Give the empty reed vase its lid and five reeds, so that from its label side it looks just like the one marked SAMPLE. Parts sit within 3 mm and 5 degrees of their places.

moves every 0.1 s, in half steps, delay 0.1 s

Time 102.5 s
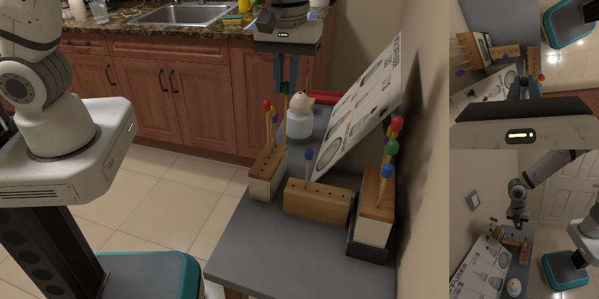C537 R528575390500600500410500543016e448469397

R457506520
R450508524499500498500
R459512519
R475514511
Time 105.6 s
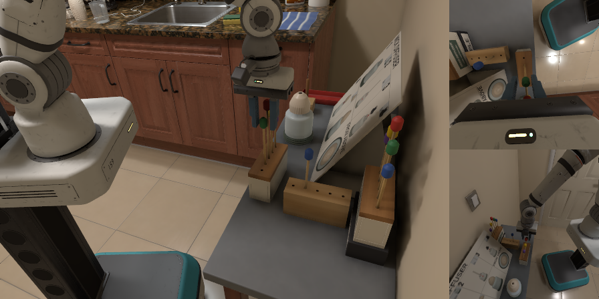C537 R517597395501600501410500543030e452471398

R497444497500522500500
R495438491500542500500
R497448484500562500500
R507468474500572500500
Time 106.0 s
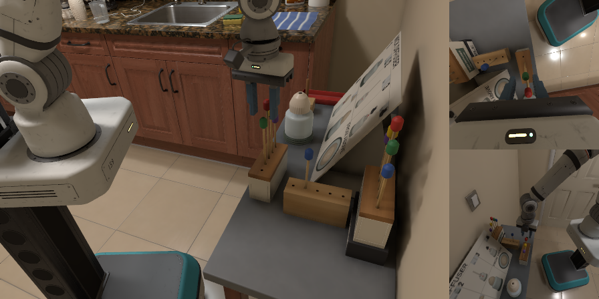C537 R517588394501600500418501557035e446468398

R516486469501574502500
R524502470501574502500
R529510473500574500500
R532516476500572500500
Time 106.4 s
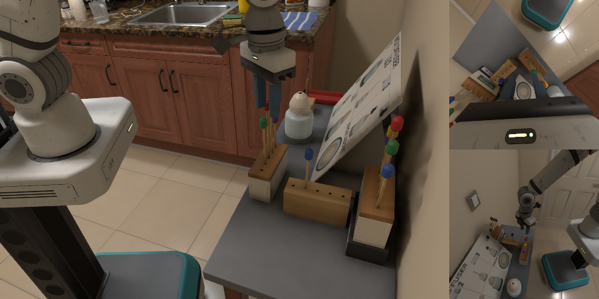C537 R520584388501600500458500591035e446468396

R532516476500572500500
R536518475501574502500
R538522474500572500500
R545530470500558500500
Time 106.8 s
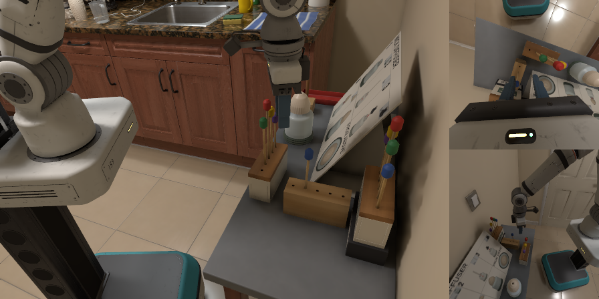C537 R526587383500600500509500600035e453472394

R551536468500542500500
R542538473500524500500
R527534483
R510520494
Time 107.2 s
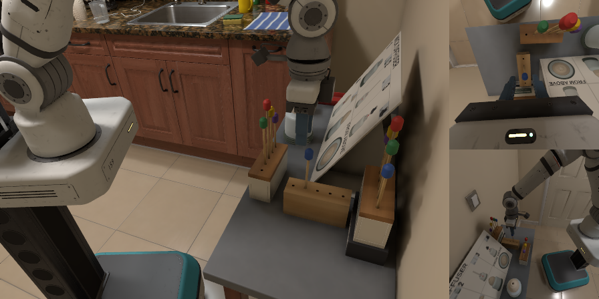C537 R536594377500600500540500592035e463479390

R503506497
hold
hold
hold
R500522500
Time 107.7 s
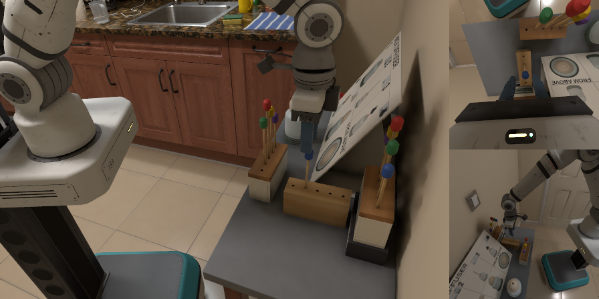C537 R537597376500600500540500591035e465481389

R500542500
R500544500
R500530500
R500514500
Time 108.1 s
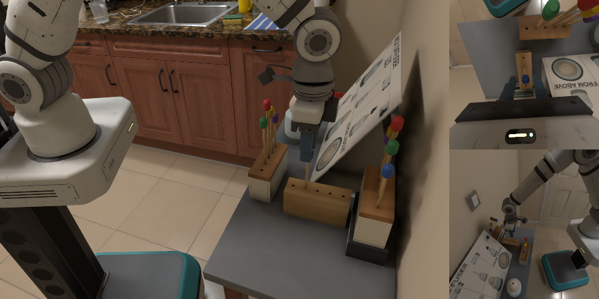C537 R537603376500600500540500591035e468483389

hold
R500500500
hold
hold
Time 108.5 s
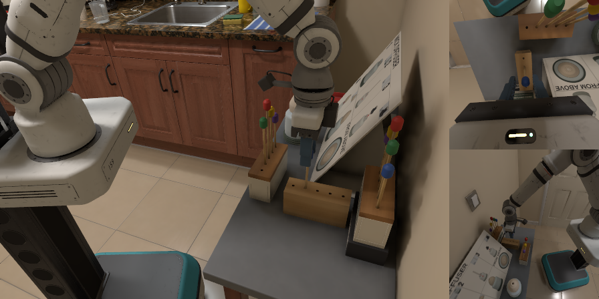C537 R537605376500600500540500592035e469484389

hold
R500500500500500500464
hold
hold
hold
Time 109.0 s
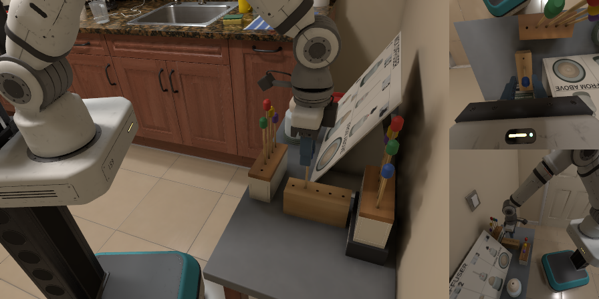C537 R537605376500600500540500592028e469484389

hold
hold
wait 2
R500482500
R500454500
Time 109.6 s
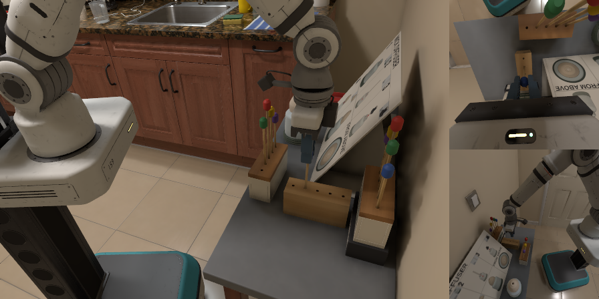C537 R537605376500600500540500592016e469484389

R499424498
R497406500
R498412501500490500500
R497434503501474502500
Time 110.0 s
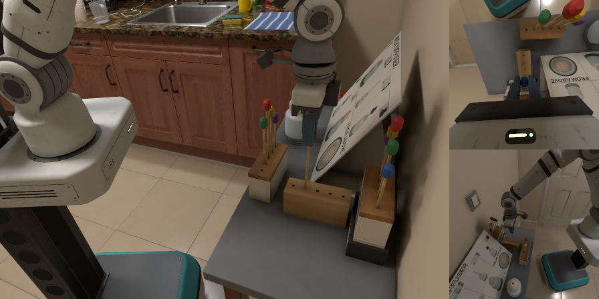C537 R537592375501600500540500591016e462479390

R497458505500456503500
R495472507498442501500
R491478511500434500500
R486482512500432500500
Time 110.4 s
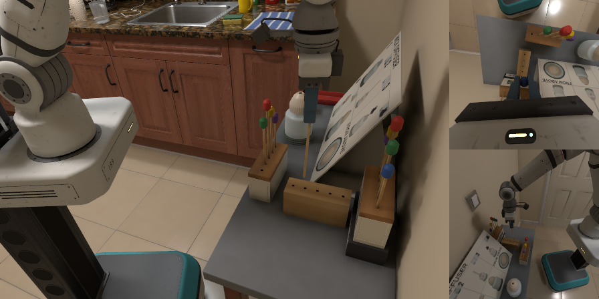C537 R536581376500600500513500599016e457475391

R486488514500432500500
R487492516500434500500
R486494517500434500500
R484496516500432500500
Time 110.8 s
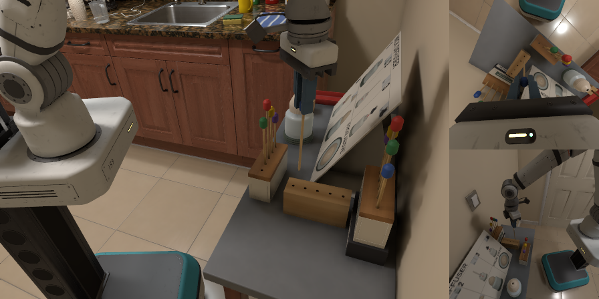C537 R534578379500600500465500594016e454473392

R483498517500432500500
R481500518500432500500
R478504521500438500500
R476508525500448500500
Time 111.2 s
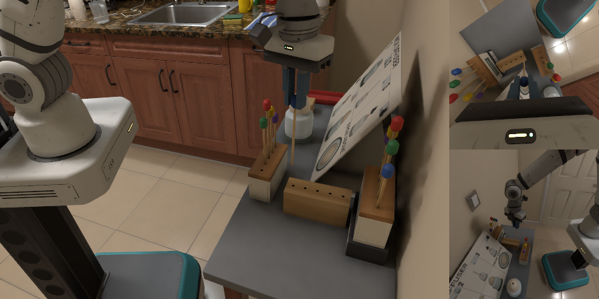C537 R530578383500600500426500567016e451471394

R480514522500464500500
R487518513500482500500
R495518504
R498510501
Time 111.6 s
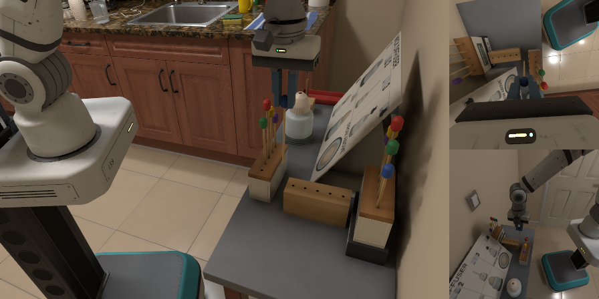C537 R527581387500600500410500544016e450470396

hold
hold
hold
hold
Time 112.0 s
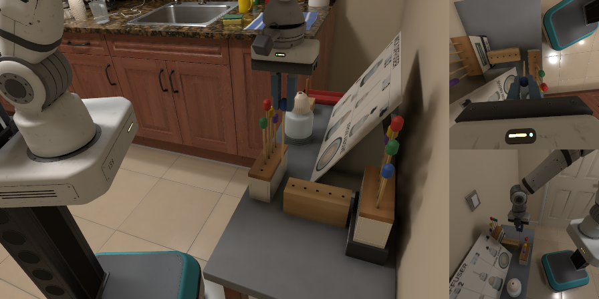C537 R526582387500600500410500544016e450470396

R475502505
R451506510
R441508513
R449510511
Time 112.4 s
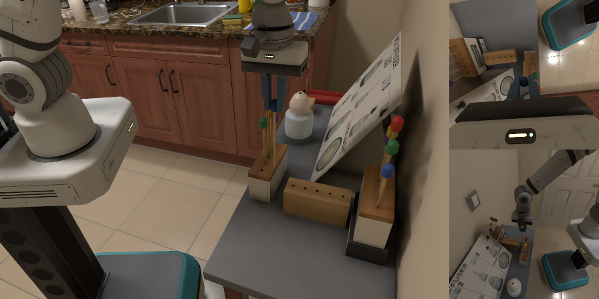C537 R520583389500600500410500544016e447469396

R471514506
R488514502
R497514500
R500514500
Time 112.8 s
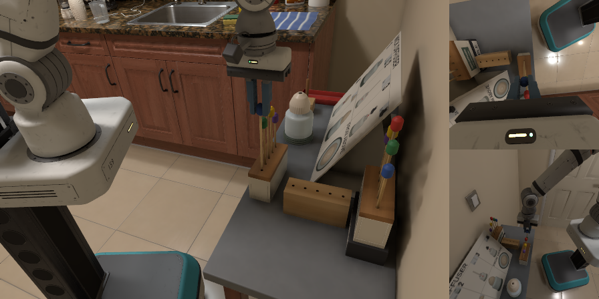C537 R515586390500600500410500544016e443467397

hold
hold
hold
R499522498
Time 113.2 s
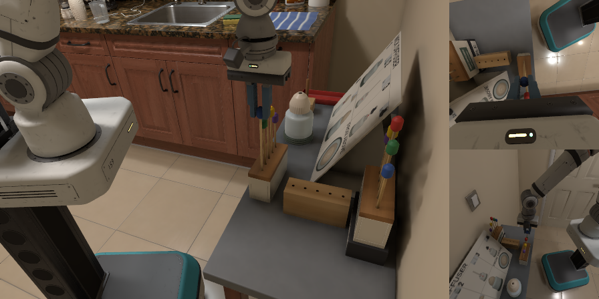C537 R515587390500600500410500544016e445467397

R497548497502500499500
R497566497
R499566498
R499552498
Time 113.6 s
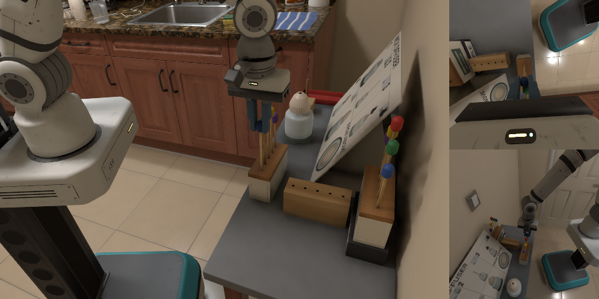C537 R515597390500600501410500544016e449470396

R500536500
R500518500
hold
hold
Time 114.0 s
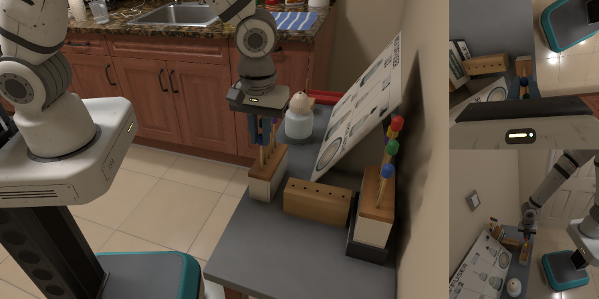C537 R515604390501600501410500544016e455473395

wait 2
R500502500
hold
R500504500500500500514
hold
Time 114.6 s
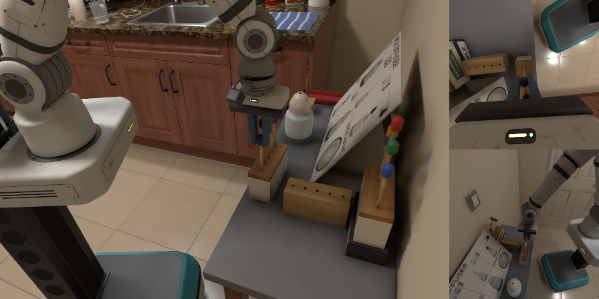C537 R515604390501600501410500544016e455473395

hold
hold
hold
hold
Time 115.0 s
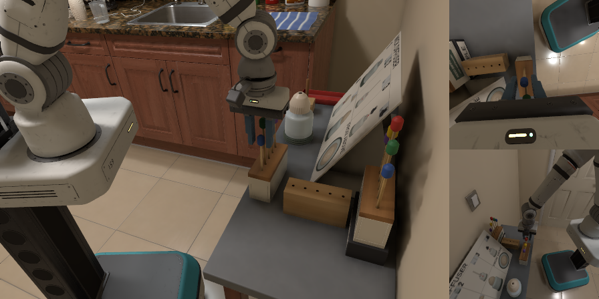C537 R515604390501600501410500544030e455473395

R500494500
R500466500
R500434500
R495414504
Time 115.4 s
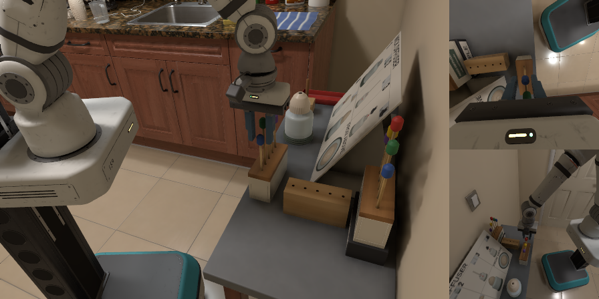C537 R515600390501600501410500544030e454472396

R491414511
R473430533
R452448558
R435468578498500501500
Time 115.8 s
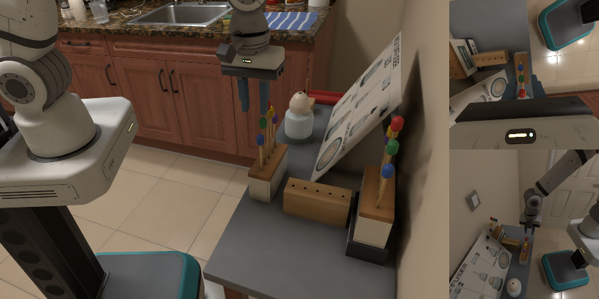C537 R511584394501600501410501544030e441466398

R431480586
R430490587
R431494583
R441498570
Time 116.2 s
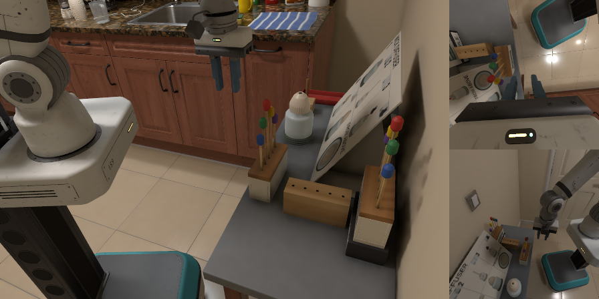C537 R497580412501600499410501544030e428461403

R458500553
R474502535
R485502520
R492500509
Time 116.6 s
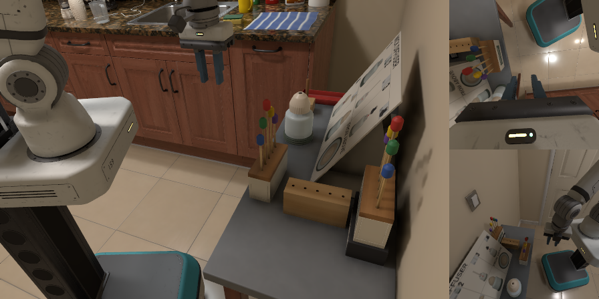C537 R490580422501600499410501544030e421460405

hold
hold
hold
hold
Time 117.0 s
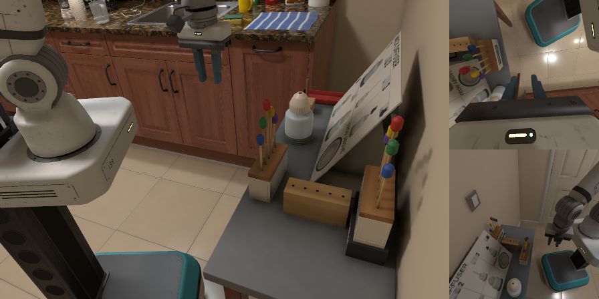C537 R489580422500600500410501544030e421460405

hold
hold
hold
hold
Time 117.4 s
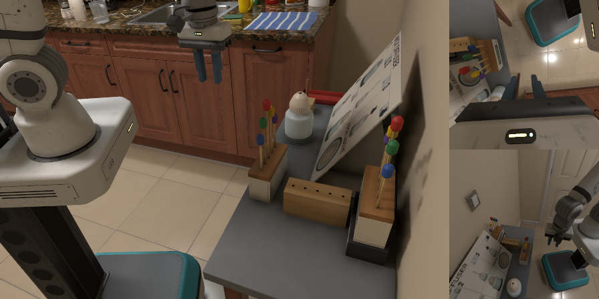C537 R489580422500600500410500544030e421460405

hold
hold
hold
hold
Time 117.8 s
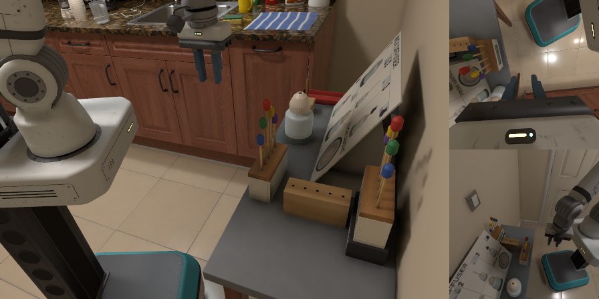C537 R489580422500600500410500544030e421460405

done
